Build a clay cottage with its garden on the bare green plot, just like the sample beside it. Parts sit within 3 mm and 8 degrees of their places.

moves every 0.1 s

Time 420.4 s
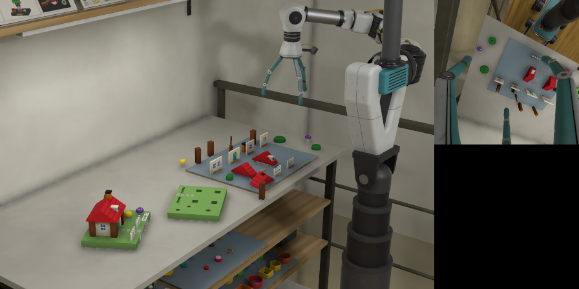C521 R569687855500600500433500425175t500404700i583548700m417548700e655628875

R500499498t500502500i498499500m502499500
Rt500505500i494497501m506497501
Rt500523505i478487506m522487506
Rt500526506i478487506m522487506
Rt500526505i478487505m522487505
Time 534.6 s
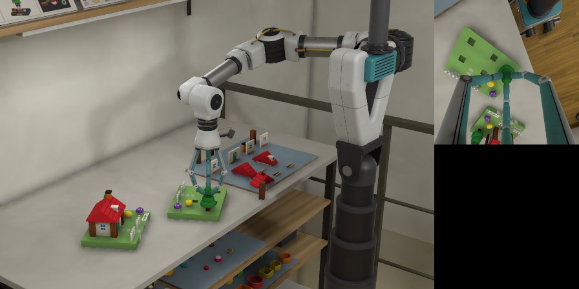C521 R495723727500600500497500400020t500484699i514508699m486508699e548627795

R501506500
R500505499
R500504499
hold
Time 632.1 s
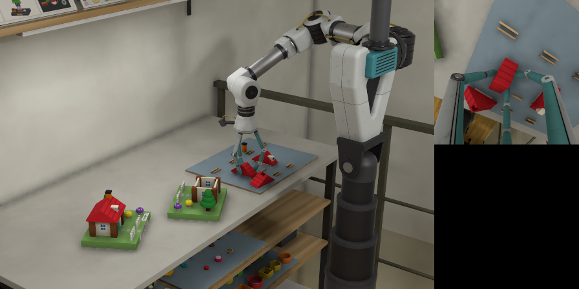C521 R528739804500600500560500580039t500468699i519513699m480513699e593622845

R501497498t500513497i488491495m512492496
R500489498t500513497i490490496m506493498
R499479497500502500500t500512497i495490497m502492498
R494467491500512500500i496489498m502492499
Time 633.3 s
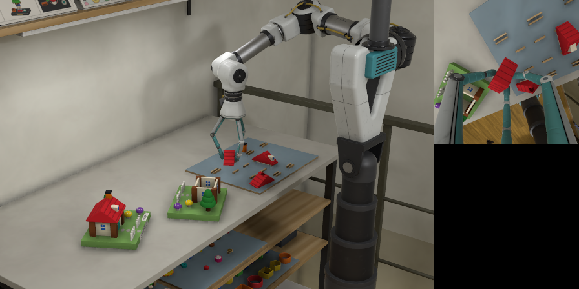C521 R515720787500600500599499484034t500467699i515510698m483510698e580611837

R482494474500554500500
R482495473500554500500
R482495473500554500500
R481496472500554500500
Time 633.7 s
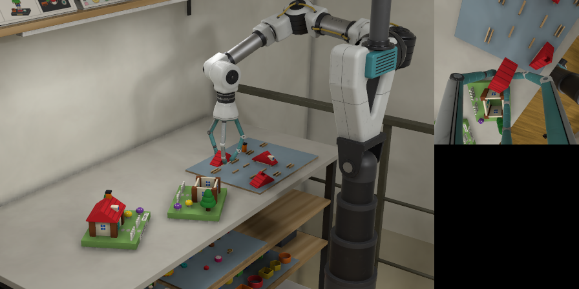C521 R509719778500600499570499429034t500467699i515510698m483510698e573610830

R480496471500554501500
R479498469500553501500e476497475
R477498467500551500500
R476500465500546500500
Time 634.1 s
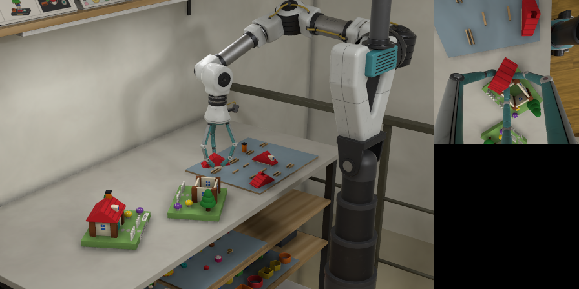C521 R502718768500600499516499401034t500467699i515510698m483510698e565609822

R476503465500538500500
R480507471500525500500
R486509478500514500500
R493507488
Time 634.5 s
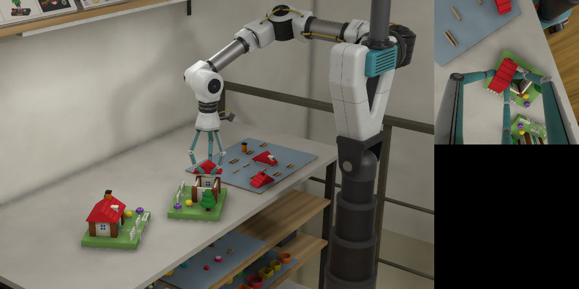C521 R495721759500600499487499401034t500467699i515510698m483510698e557611813

R497503494500502501500
hold
hold
hold
hold
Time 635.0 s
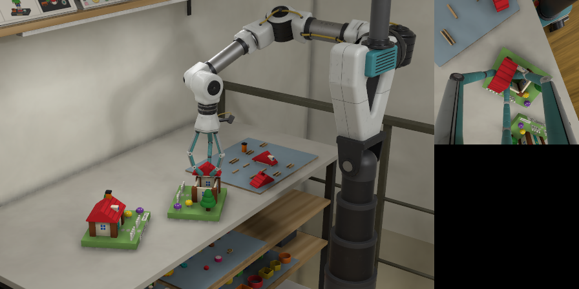C521 R495721758499600499486499401034t500467699i515510698m483510698e557612812

R501499499501500500500
R502500497
R504501495502499501500
R503502495
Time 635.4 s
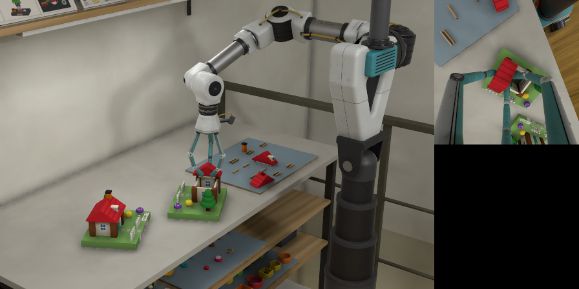C521 R495722757499600501487500401034t500467699i515510698m483510698e556612811

R502503496
R501503498
R500503498
R500504499
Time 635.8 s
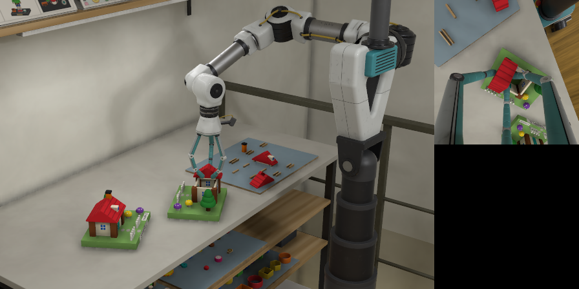C521 R495723757498600501487501401034t500467699i515510698m483510698e556612811

R500505498
R500505499
hold
hold
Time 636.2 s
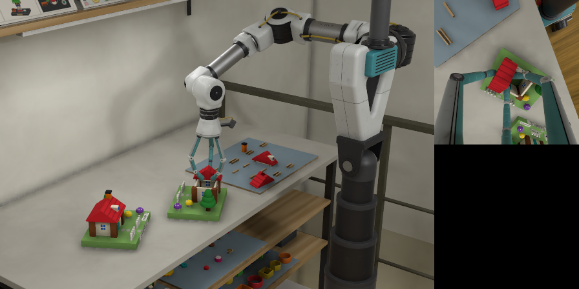C521 R495725757498600501487501401034t500467699i515510698m483510698e556613810

hold
Rt500509499i499494499m499495500
Rt500501500i500499500m500499500
Rt500499500i501500500m499500500
Rt500499500i502501500m498501500
Rt500499500i503501500
R501500498t500498500i503501500m497501500
Rt500493500i511505501m490505501
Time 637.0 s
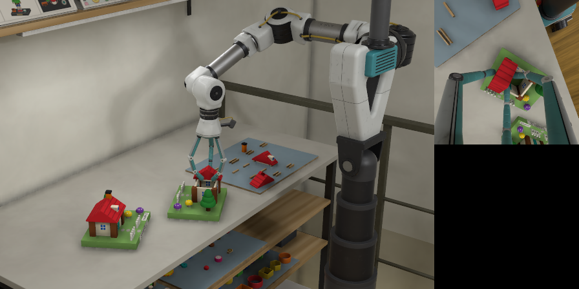C521 R495725757498600501487501401040t500464699i517512698m481512698e556613810

Ri513506501m488506501
Rt500497500i511505501
R500499499t500502500i507503500
R500495499t500504500
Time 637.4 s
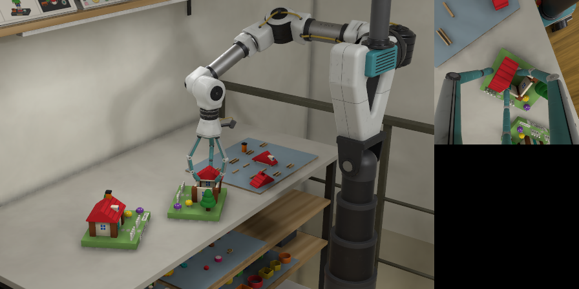C521 R496725757498600501487501401060t500459699i529517699m470518699e556613810

R500486499t500504500i504501500
R500474499t500503500
R500463499i500500501
R500459499i499500500
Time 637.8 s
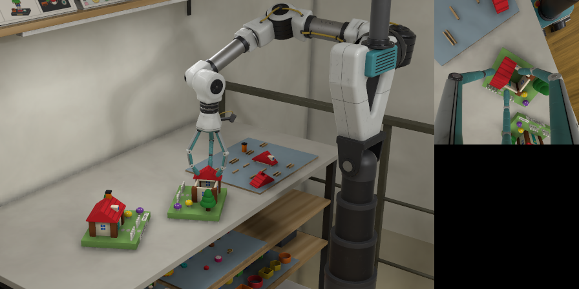C521 R495718757498600501487501401060t500463700i533518699m469518699e557609811

R500462499
R500472498
R500484498
R500493498
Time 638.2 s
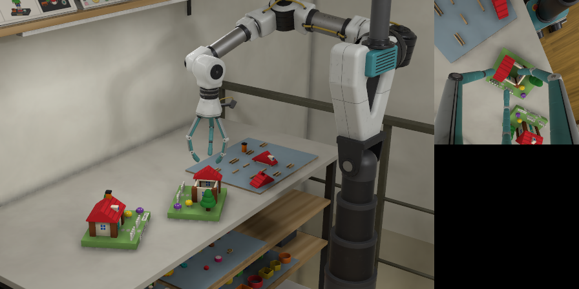C521 R495708757498600501487501401059t500463700i531518699m469518699e558603812

hold
hold
hold
B493500500
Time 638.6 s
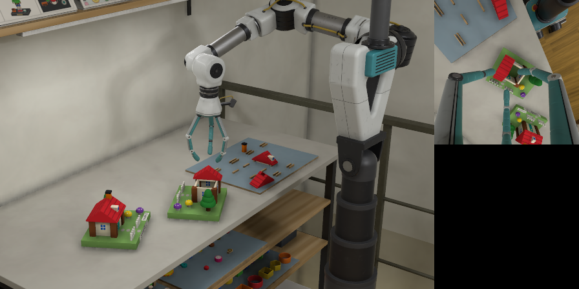C521 R495707757498600501487501401059t500463700i531518699m469518699e558603812

B481500500
B472500500
B474500500
B485500500
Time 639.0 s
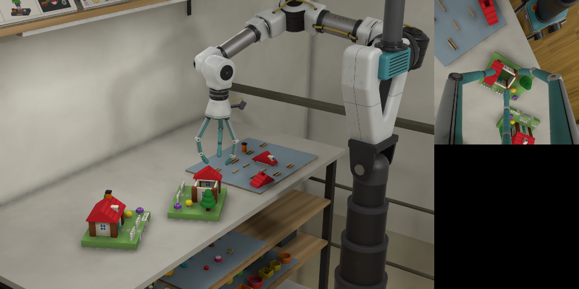C521 R504707750498600501487501401059t500463700i531518699m469518699e565603806

hold
hold
hold
hold
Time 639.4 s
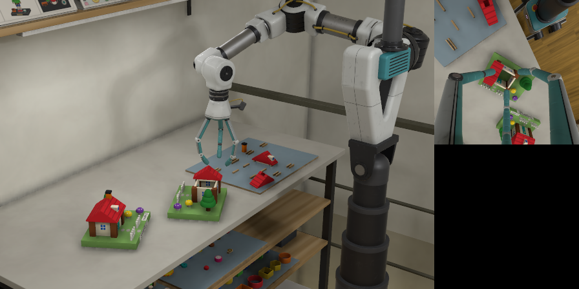C521 R503707750498600501487501401059t500463700i531518699m469518699e566603805

R506493503500496500500
R511490509500490500500
R519489516499478500500
R524493520498466500500
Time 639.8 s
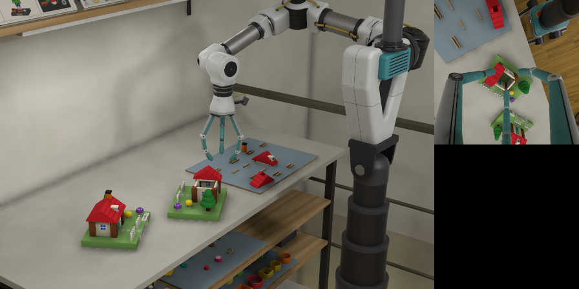C521 R507705754498600500502500400059t500463700i531518699m469518699e569601809

R525497521498456499500
R524500520498450499500
R521501517498447498500
R519501515498445498500
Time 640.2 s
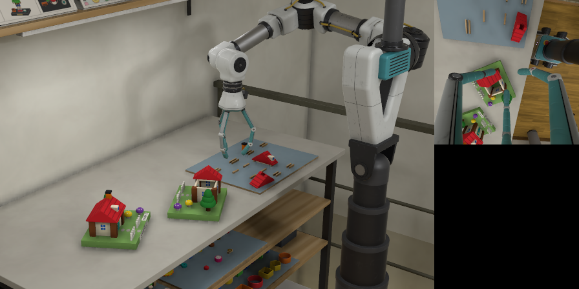C521 R515705761500600497557497418059t500463700i531518699m469518699e577604819

R516501514498445497500
R516501513499445497500
R515501512499445497500
R515502511499445498500e507505507
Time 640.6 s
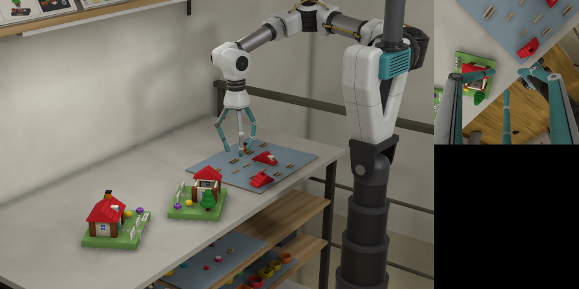C521 R521705766506600497595494469059t500463700i531518699m469518699e581607823

R514503511500445497500
R514503510500445497500
R514503510501445497500
R514503510501445498500
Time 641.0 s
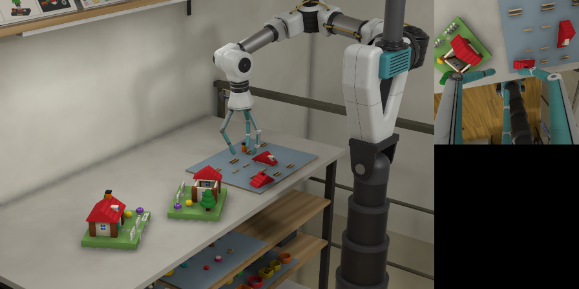C521 R526707770509600502594491532059t500463700i531518699m469518699e582608825

R514504510502445498500
R515505509502446498500
R515506509503446498500e506495504
R515506510503445498500
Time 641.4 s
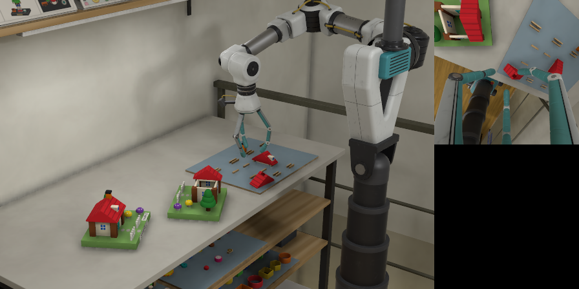C521 R530709774507599510556488582059t500463700i531518699m469518699e584608826

R515507510503445499500
R516509510503445499500
R517511510503446500500
R517514511503446500500
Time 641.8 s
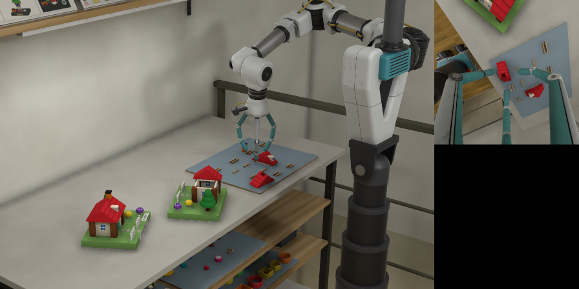C521 R535712779499599516496484599059t500463700i531518699m469518699e588607829

R517518511503446500500e520500514
R516522511503447500500
R514528509502453501500
R512533507501461501500
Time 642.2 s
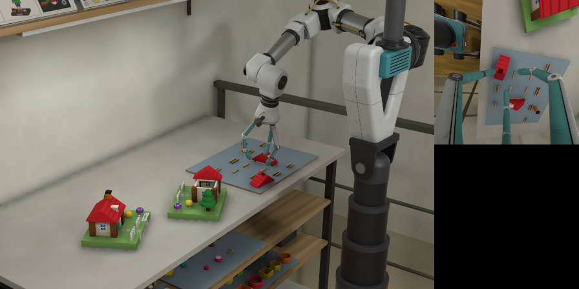C521 R540720783489598515441481579059t500463700i531518699m469518699e595607834

R508532504501475501500
R504527502501487500500
R501516499
R500508499500499500500
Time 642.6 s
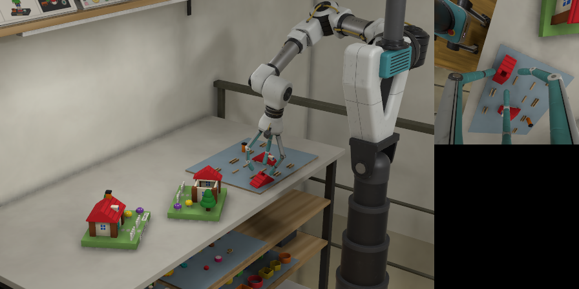C521 R541729784486598514429480568059t500463700i531518699m469518699e596613835

hold
hold
hold
R499505498
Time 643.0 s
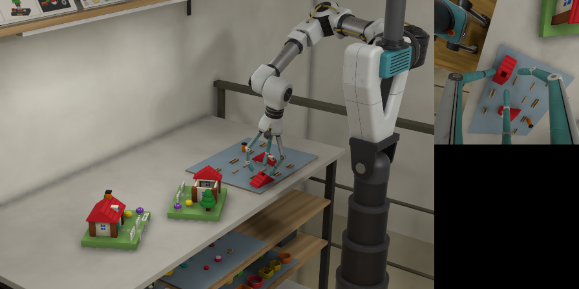C521 R541729784486598514429480568059t500463700i531518699m469518699e597613835

R498511499501501501500
R498518500
R497521502
R497519502
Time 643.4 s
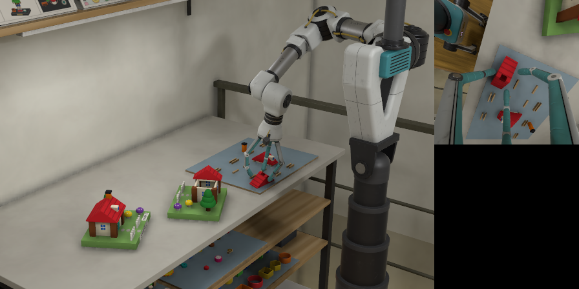C521 R540735785485598514430479568059t500463700i531518699m469518699e595616835

R498516501
R499509500
hold
hold
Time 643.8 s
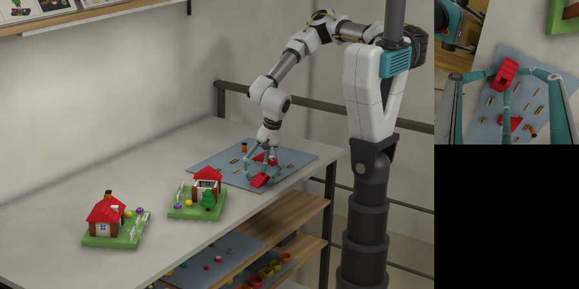C521 R540739785485598514430479568059t500463700i531518699m469518699e595619834

hold
Rt500503500i498499500m502499500
Rt500505500i496498500m504498500
Rt500505500
Rt500505500i496498500m504498500
Rt500505500i496498500m504498500
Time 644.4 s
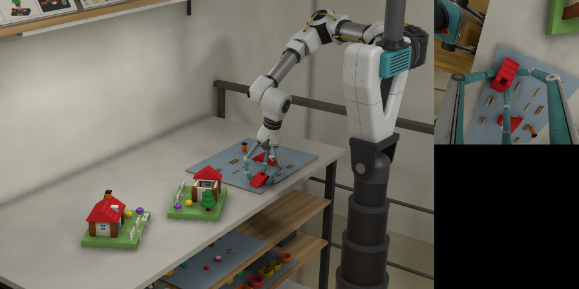C521 R540739785485598514430479568050t500468700i528516699m473516699e595619834

Rt500501500i496497500m504498500
Ri496497500m499500500
Ri496497500
Ri496497500
Rt500503499i498498499m503498499
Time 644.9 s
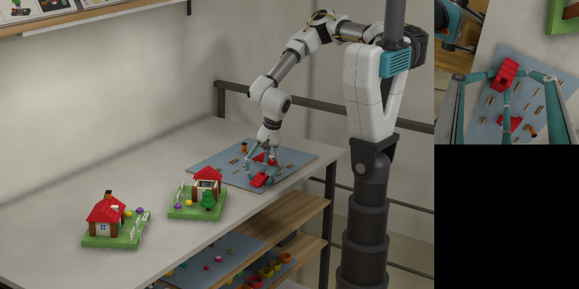C521 R540739785485598514430479568047t500468700i523514700m473516699e595619834

Rt500508498i494495498m509494498
Rt500512497i489492496m514492497
R500498499t500513497i488491496m512492497
R500488498t500514497i490491497m508492498
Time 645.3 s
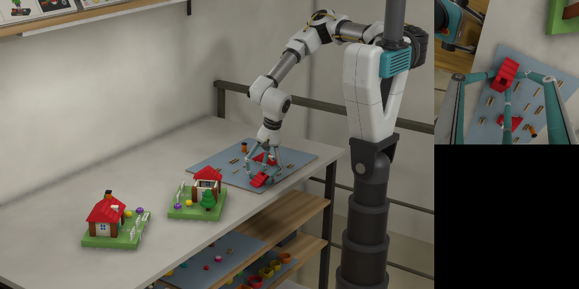C521 R540739785485598514430479568037t500470699i518514698m482514698e595619834

R499476497500501500500t500513497i494490497m503492498
R494458493499504499500t500512497i495490498m502491498
R487446489499509498500i496489498
R474441478497516497500
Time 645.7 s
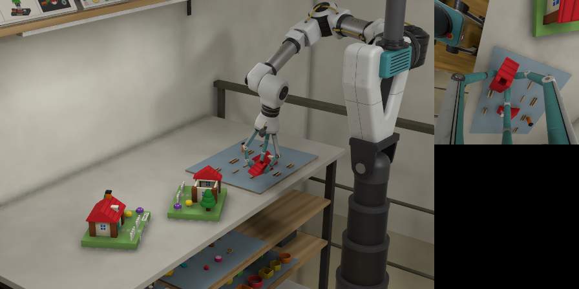C521 R537725783487598514434481572036t500469699i517513698m482513698e595613835

R462445468496524497500i498489498m502491498e470479478
R451456458495531496500e457489468
R444467453493535496500e452498462
R440479449492537497500t500514497i498489498m501492499
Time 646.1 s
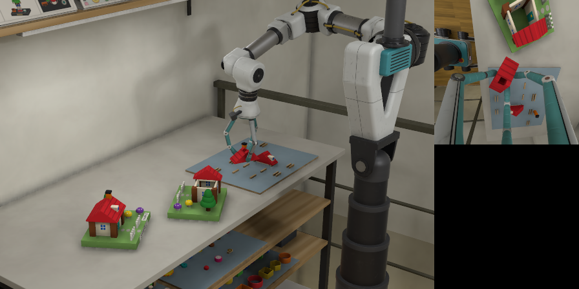C521 R521711769496599511463489592037t500469699i517512698m482512698e582608825

R439488449492538498500
R440498449493536499500i491493497m508494498
R442505451494532500500
R450516457495524501500
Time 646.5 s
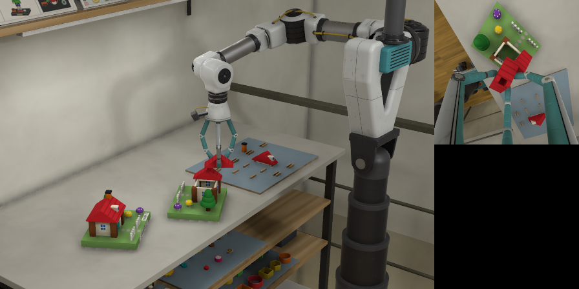C521 R501710752502600503503497600035t500469699i515513698m484513698e567614808

R461525466496516502500i494491497m505492497
R476529479498509502500
R488526489
R496517496
